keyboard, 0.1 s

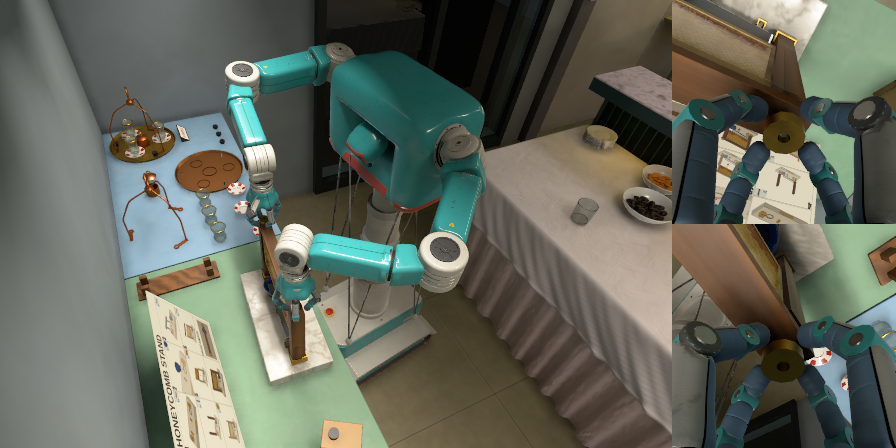R -163 872 862, -2 100 2, -56 -3 83, 30, tips 0 -22 122, 21 0 123, 0 22 123, -22 0 122. L -54 867 575, 0 100 0, 100 0 4, 33, tips 0 23 123, 23 0 123, 0 -23 123, -23 0 123. Base. Camera 1160, 3 71 70, 100 -4 0

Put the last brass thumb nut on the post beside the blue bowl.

R> q1 L> q1
